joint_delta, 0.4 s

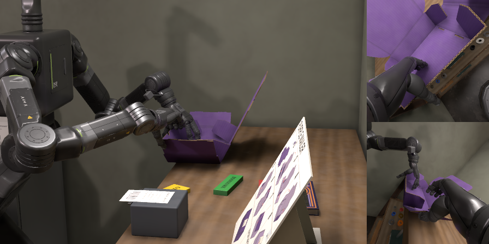R joints 42 48 -53 111 102 -31 -44, 426 -42 959, 19 56 -81, 25 77 59, 62, tips 15 7 124, 21 84 125, 4 84 125, -13 85 121, -27 84 111. L joints 20 30 -20 120 30 -93 17, 419 198 874, -10 4 -99, -95 28 11, 96, tips 15 12 123, 21 -104 125, 4 -108 125, -13 -107 122, -29 -104 102. Torso joints 317. Base. Camera 729 -1748 1398, -14 96 -22, 99 14 -2

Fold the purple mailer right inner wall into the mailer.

R722350387422285345816496t499504500i500499500m500501500r500500500l499503498 L503499497491507494497500t500499500i500499500m501502501r500500500 B500500500
